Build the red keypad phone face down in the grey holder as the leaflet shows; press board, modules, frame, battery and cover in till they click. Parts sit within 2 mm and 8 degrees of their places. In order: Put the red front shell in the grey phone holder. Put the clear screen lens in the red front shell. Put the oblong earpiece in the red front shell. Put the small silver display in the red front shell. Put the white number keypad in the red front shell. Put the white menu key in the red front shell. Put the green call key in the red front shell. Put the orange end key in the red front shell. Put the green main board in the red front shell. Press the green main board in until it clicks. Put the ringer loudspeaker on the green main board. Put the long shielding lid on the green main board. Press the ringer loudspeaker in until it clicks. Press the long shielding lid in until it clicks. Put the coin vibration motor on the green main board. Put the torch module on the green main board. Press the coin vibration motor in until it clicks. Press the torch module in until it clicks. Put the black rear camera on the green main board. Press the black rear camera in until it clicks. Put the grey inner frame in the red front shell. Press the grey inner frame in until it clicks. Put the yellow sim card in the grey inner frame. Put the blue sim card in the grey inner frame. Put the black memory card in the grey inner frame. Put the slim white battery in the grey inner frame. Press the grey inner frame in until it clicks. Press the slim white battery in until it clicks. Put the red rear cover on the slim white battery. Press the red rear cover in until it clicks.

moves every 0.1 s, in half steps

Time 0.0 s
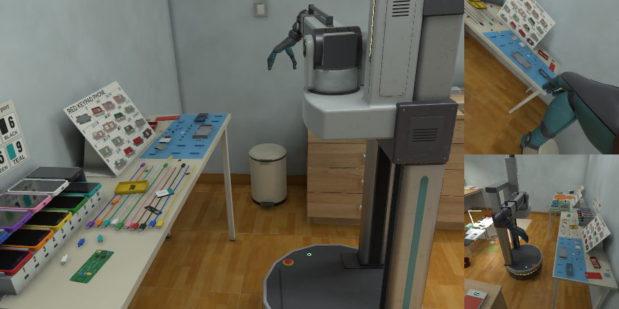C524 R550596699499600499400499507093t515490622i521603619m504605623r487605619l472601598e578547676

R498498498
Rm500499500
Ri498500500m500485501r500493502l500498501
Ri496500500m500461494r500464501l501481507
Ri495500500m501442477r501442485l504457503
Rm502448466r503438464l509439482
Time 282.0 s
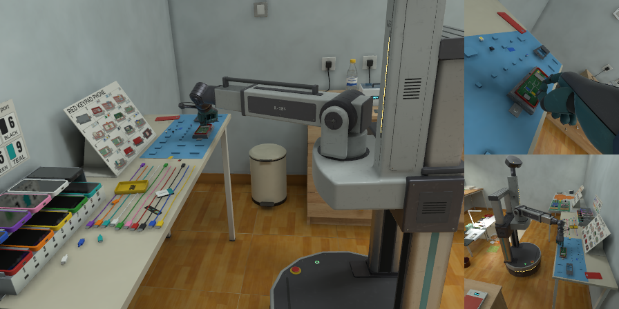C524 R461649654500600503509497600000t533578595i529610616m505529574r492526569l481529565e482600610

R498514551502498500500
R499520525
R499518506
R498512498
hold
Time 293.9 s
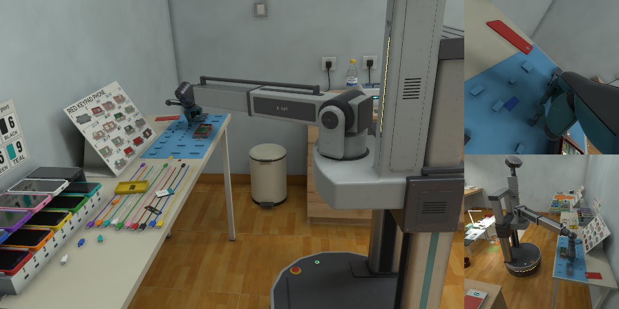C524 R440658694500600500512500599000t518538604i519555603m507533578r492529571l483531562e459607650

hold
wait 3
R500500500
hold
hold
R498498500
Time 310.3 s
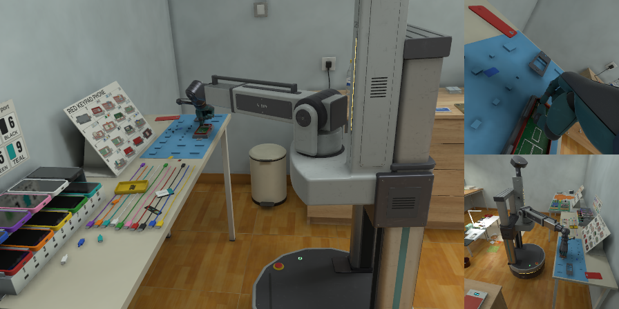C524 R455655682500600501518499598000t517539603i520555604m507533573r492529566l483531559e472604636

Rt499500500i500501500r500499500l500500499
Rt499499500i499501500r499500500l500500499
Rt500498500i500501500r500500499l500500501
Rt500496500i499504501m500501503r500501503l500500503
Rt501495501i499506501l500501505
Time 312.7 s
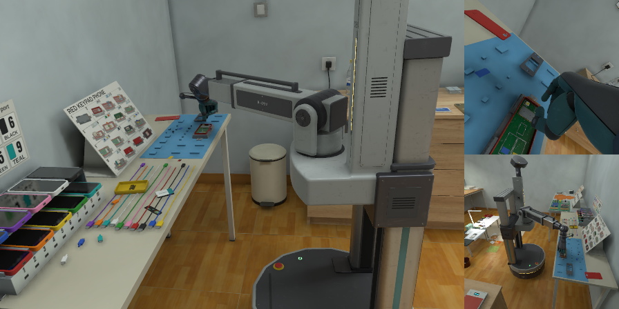C524 R460648680500600501518499598000t518534604i518562605m506536586r492531578l482532571e476599635

Rt524513502i498519508m499510516r499503505l500501502
Rt541529496i501551506m497547536r496522530l497506513
Rt543545483i505564494m497586527r490569538l487535531
Rt524552472i507557480m497599496r492595517l478572520
Rt501545471i508532481m502567482r495584491l481578498
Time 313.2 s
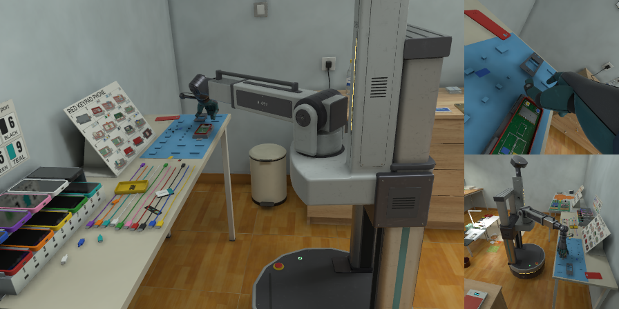C524 R460648680500600501518499598031t568575593i521626605m502615621r483590619l472564601e476599635

Rt489529480m502529483l488555482
Rt493512490i503502498m502504496l497522485
Rt495499504i502493507m501479513r501497502l500505495
Rt493488514i503485514m501429517r503455519l502483513
Rt484482519i503481516m501397487r506409502l510442517
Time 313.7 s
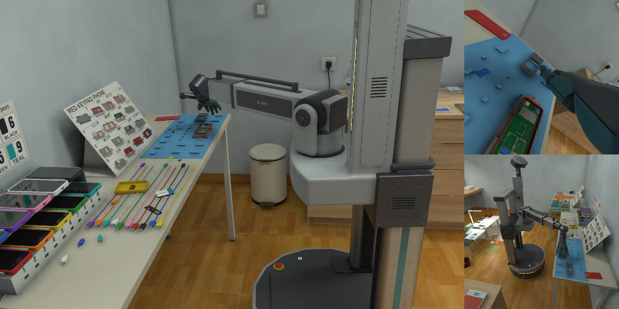C524 R460648680500600501518499598012t557599580i527632601m504619619r484625608l460615587e476599635

Rt478479517i502479514m501410459r508402468l518419493
Rt482487507i500486508m501451452r508435456l519431471
Rt488494503i500491505r504477465
Rt495498500r500495484
Rt499498501i500498501r500499496
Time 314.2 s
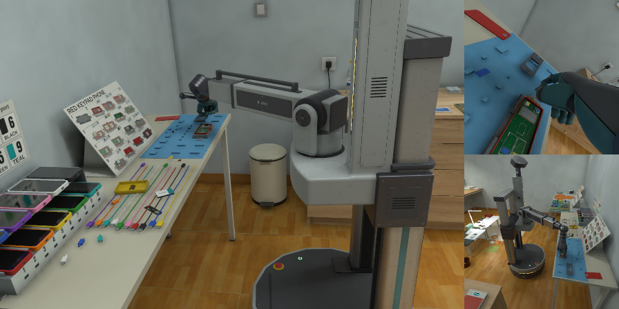C524 R460648680500600501518499598000t533580595i529611616m506529575r492528573l481530571e476599635

R501502482t500498500m500500499r500499497l501499497
R507502450502500500500r500499497l501499497
R511506429504500499500
R512514424504500499500r500499498l501500497
R508520444
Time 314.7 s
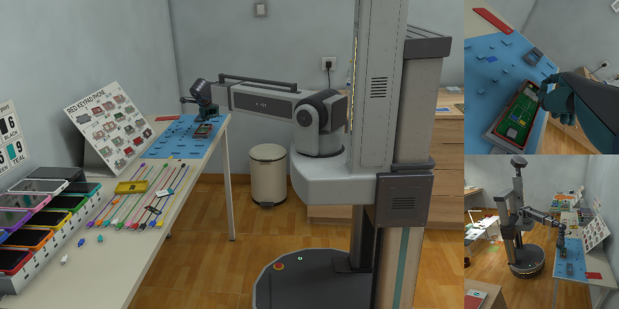C524 R462650667500600503518497598000t533578595i529610616m506529574r492526569l481529567e479601621

R503522475l501500498
R499522496l501500498
R498518500
R498516498
R498520498
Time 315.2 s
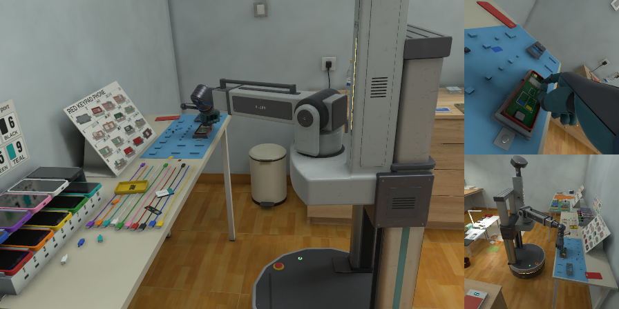C524 R463654664500600504518496598000t533578595i529612615m506529574r492526569l481529564e480605618

R498522500
R498524500i500496502
R498526502
R499526504
R501526504
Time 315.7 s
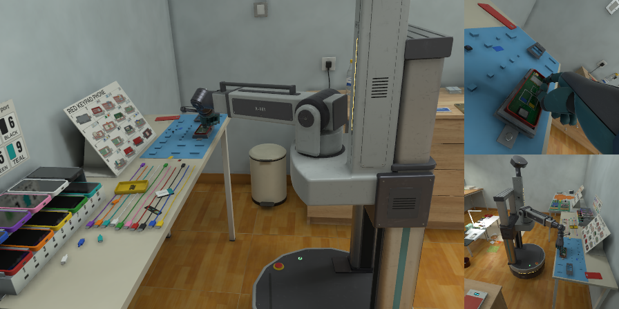C524 R462656663500600508518492598000t533578595i529616613m506529574r492526569l481529564e480607616

hold
R499522504i500492504
R499518506i499491504
R499512506i499490505
R501502506i499489505
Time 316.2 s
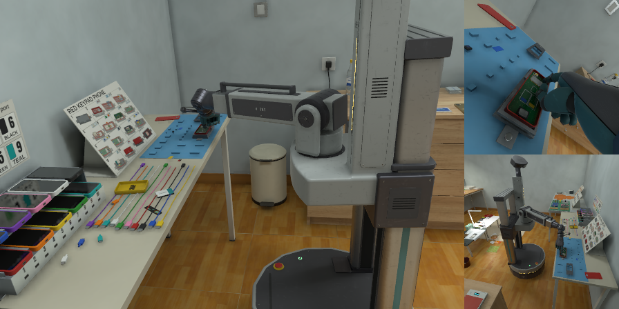C524 R462656663500600508518492598000t533578595i529616613m506529574r492526569l481529564e480607616

R501492504i499488505
R499486504i499489504
R505480503i499490504
R518476501
R528478499i500503499
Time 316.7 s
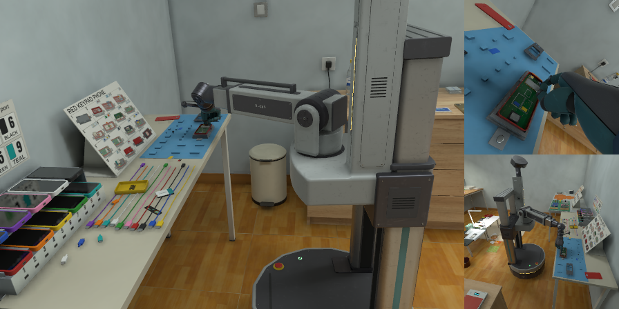C524 R465651664500600504518496598000t533578595i528602619m506529574r492526569l481529564e482602618

R530488498i500507497
R522498498i501507497
Ri500504498
Ri500502499
hold
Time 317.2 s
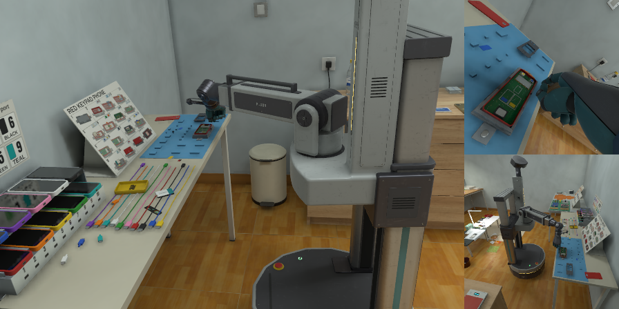C524 R469650663500600503518497598000t533578595i529610615m506529574r492526569l481529564e486600617

R500500500
R486502503
R462506505
R458512506502500498500
R476518504
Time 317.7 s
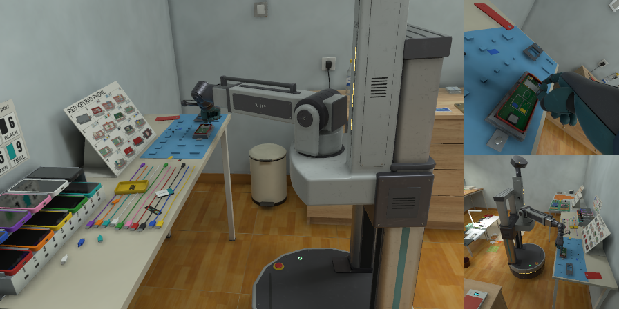C524 R463651664501600503518496598000t533578595i529610615m506529574r492526569l481529564e481602619

R494520501
R500518498
R500518498
R498518498i500499501
R498522498i500498501
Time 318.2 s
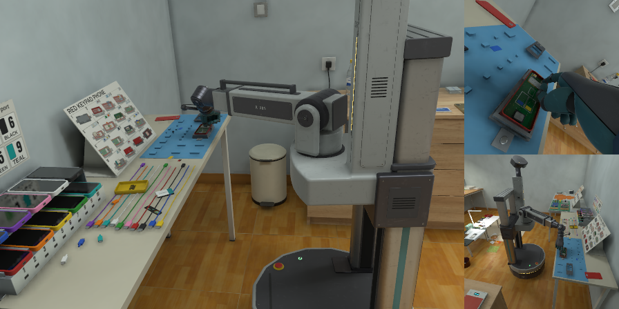C524 R463655664501600505518495598000t533578595i529614614m506529574r492526569l481529564e480605618

R498526500i500498501
R498526502i500496502
R498524502i501496502
R500524502i501494503
hold
